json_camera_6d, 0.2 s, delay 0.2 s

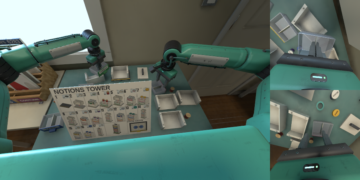R 159 -46 599, 0 57 82, -61 -65 45, 49. L -247 -151 691, -8 56 82, 53 -68 51, 2. Base. Head -6 54. Camera 588, 0 -58 -81
{"right": {"position": [0.159, -0.046, 0.599], "rotation": [-0.793, 0.498, -0.352, -0.609, -0.651, 0.453], "gripper": 0.049}, "left": {"position": [-0.247, -0.151, 0.691], "rotation": [-0.843, -0.480, 0.244, 0.532, -0.675, 0.510], "gripper": 0.002}, "base": [0.000, 0.000, 0.000], "head": [-0.105, 0.944]}

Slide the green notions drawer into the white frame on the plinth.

{"right": {"position": [0.246, 0.012, 0.558], "rotation": [-0.946, 0.260, -0.192, -0.323, -0.771, 0.549], "gripper": 0.049}, "left": {"position": [-0.161, -0.150, 0.689], "rotation": [-0.296, -0.815, 0.498, 0.955, -0.234, 0.184], "gripper": 0.001}, "base": [0.000, 0.000, 0.000], "head": [-0.104, 0.944]}
